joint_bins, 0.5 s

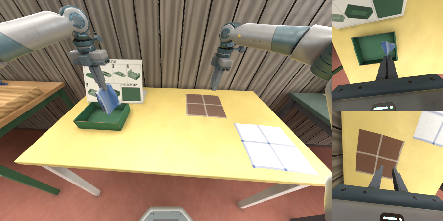R joints 113 33 -109 72 -70 90 -53, 716 -276 183, 1 1 -100, -100 1 -1, 31. L joints 111 46 -92 92 106 -103 44, 619 305 229, 0 -1 -100, -7 -100 1, 3. Torso joints 555. Base. Head 0 41. Camera 140 0 507, 75 0 -66, 0 -100 0

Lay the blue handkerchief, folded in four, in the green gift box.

128 128 128 128 128 128 128 63 119 128 127 132 122 136 130 7 128 128 128 128 128 128
